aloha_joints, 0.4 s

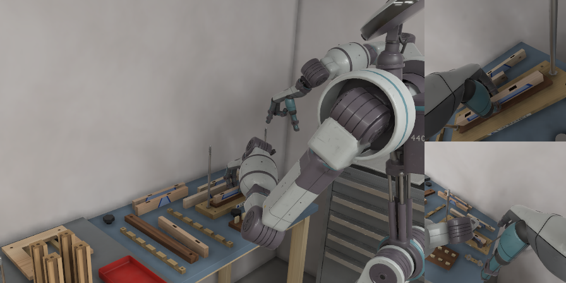R joints 121 61 -112 140 56 -74 86, 516 -176 376, 0 0 -100, 100 0 0, 83, tips 21 -14 152, 22 125 154, 8 55 93. L joints 37 8 -47 96 -2 -82 47, 662 -92 63, 2 0 -100, -100 2 -2, 13, tips 21 -41 153, 29 -75 154, 6 -75 154. Torso joints 556. Base. Camera -468 1262 894, 65 -68 -33, -72 -70 3
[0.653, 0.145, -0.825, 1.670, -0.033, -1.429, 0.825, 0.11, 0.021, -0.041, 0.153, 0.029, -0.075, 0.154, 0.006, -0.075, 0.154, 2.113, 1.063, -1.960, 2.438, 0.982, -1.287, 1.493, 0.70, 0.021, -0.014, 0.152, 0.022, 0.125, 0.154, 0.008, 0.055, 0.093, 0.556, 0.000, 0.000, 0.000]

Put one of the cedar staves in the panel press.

[0.652, 0.147, -0.825, 1.665, -0.031, -1.424, 0.823, 0.00, 0.023, -0.062, 0.146, 0.029, -0.061, 0.149, 0.006, -0.068, 0.151, 2.115, 1.062, -1.959, 2.437, 0.984, -1.288, 1.492, 0.69, 0.021, -0.014, 0.152, 0.021, 0.126, 0.153, 0.008, 0.055, 0.093, 0.556, 0.000, 0.000, 0.000]
